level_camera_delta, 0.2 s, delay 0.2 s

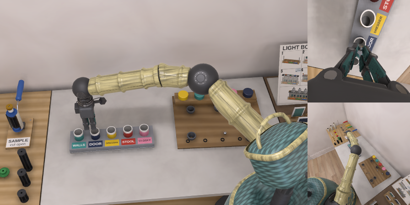R -286 1430 1138, 0 100 0, 9 0 -100, 15. Base. Camera 1551, 0 75 66, 100 0 0

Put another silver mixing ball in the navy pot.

R500510501500500500497 B500500500
